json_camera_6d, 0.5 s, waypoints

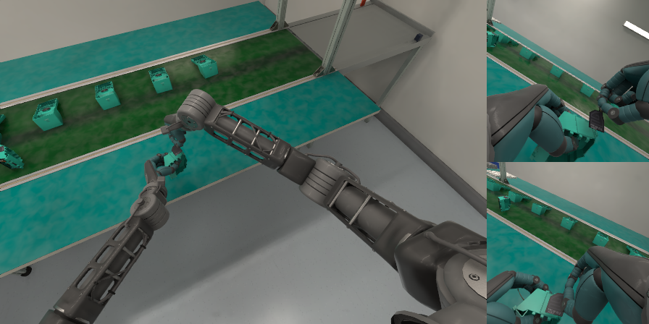R -218 -60 710, -18 66 73, -58 -67 46, 0, tips 17 40 106, 19 51 108, 7 44 67, -10 42 59. L -235 -8 740, 46 -41 79, 86 43 -27, 20, tips 15 -28 124, 22 -62 125, 4 -64 125, -13 -68 121. Base. Camera 746, 0 -52 -85
{"right": {"position": [-0.218, -0.060, 0.710], "rotation": [-0.793, 0.341, -0.504, -0.582, -0.669, 0.463], "gripper": 0.000, "thumb": [0.017, 0.040, 0.106], "index": [0.019, 0.051, 0.108], "middle": [0.007, 0.044, 0.067], "ring": [-0.010, 0.042, 0.059]}, "left": {"position": [-0.235, -0.008, 0.740], "rotation": [0.234, -0.803, -0.548, 0.859, 0.435, -0.271], "gripper": 0.020, "thumb": [0.015, -0.028, 0.124], "index": [0.022, -0.062, 0.125], "middle": [0.004, -0.064, 0.125], "ring": [-0.013, -0.068, 0.121]}, "base": [0.000, 0.000, 0.000]}

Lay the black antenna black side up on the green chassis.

{"right": {"position": [-0.223, -0.054, 0.713], "rotation": [-0.791, 0.344, -0.506, -0.585, -0.668, 0.461], "gripper": 0.000, "thumb": [0.018, 0.043, 0.104], "index": [0.019, 0.047, 0.106], "middle": [0.007, 0.044, 0.067], "ring": [-0.010, 0.042, 0.059]}, "left": {"position": [-0.235, -0.008, 0.740], "rotation": [0.234, -0.804, -0.547, 0.859, 0.435, -0.271], "gripper": 0.005, "thumb": [0.017, -0.047, 0.119], "index": [0.021, -0.049, 0.120], "middle": [0.004, -0.058, 0.122], "ring": [-0.013, -0.067, 0.121]}, "base": [0.000, 0.000, 0.000]}
